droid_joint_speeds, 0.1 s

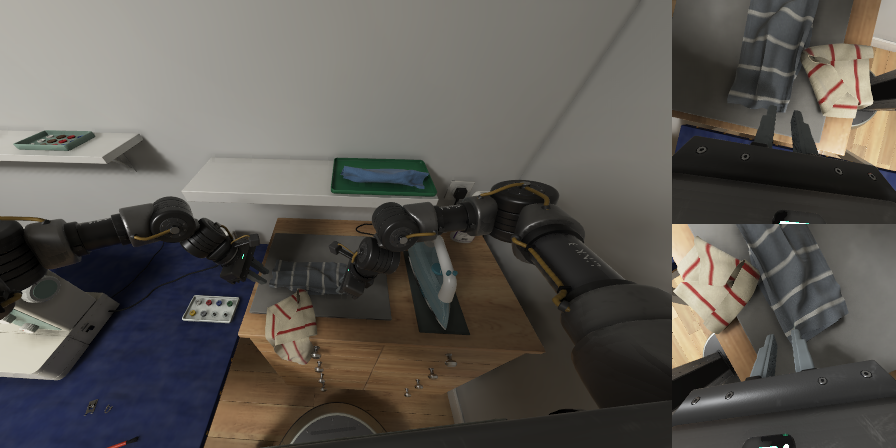R joints 79 23 -99 115 -61 -26 -74, 460 -53 938, 20 34 -92, 92 -39 6, 22. L joints 81 42 -99 101 -52 4 -130, 511 179 941, 2 -46 -89, -99 11 -7, 22. Torso joints 826. Base. Head -5 45. Camera 131 -7 1524, 70 -6 -71, -9 -100 0

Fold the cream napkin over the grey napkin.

[0.00, -0.25, -0.02, 0.21, -0.29, -0.28, 1.14, 0.78, 0.03, 0.05, 0.03, 0.01, -0.05, 0.09, 0.09, 0.80, 0.000, 0.000, 0.000, 0.00, 0.00, 0.00]
